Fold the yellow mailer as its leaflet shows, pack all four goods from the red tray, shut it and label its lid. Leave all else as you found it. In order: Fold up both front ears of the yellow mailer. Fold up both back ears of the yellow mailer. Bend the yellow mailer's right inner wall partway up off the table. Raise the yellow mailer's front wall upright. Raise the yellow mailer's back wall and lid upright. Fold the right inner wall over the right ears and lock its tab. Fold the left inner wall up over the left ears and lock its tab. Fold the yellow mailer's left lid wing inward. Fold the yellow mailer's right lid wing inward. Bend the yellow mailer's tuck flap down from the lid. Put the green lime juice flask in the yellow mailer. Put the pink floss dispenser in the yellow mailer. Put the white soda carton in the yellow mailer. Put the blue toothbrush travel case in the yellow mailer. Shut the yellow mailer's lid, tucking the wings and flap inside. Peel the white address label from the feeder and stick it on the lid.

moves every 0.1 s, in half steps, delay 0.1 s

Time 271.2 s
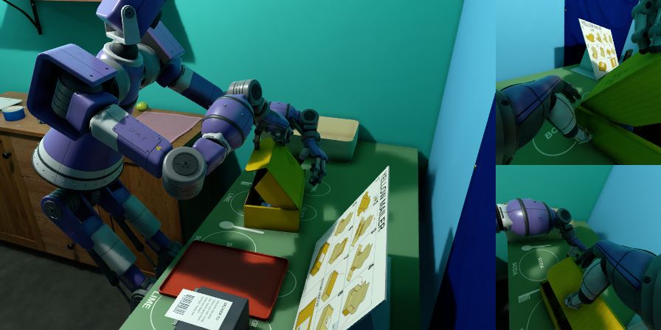C528 R517626523490598519592501540070t515504624i524589626m506589625r490540566e465606442 L545661532455575452439514578071t515496625i524410625m507410625r490460566e483620586

R490510506500494497500 L484500509500496500500
R485516508499494490500 L481500512500496500500
R486524505497498484500 L481500509
R487528503495500483500i501500501 L487500506500498500500
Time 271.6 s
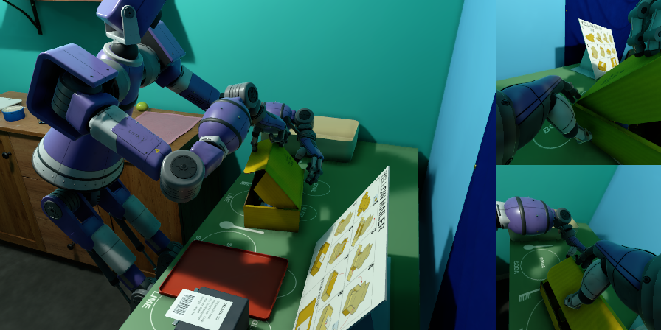C528 R515629524496598518590495543070t515504624i523588625m506589625r490540566e463609441 L541661534456576451437514577071t515496625i524410625m507410625r490460566e478623591

R491530502497500481500
R496532501495500483500
R499532498495500483500
R502532499497500484500
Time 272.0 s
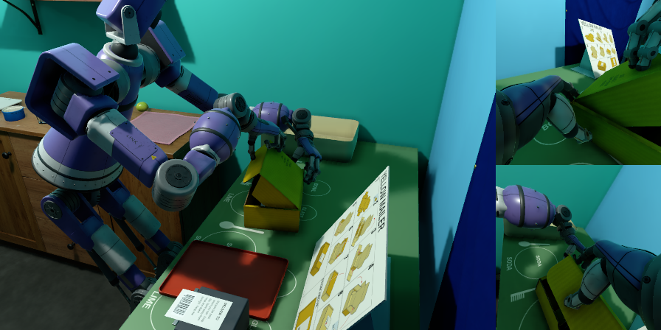C528 R514635524510598516589484543071t516503624i524590625m506589625r490540566e458614439 L541661534457576451437514576071t515496625i524410625m507410625r490460566e477624592

R506532500497500487500t498502500i499498500
R507532499497500487500t498503501
R509532498495500486500
R506532498495500486500
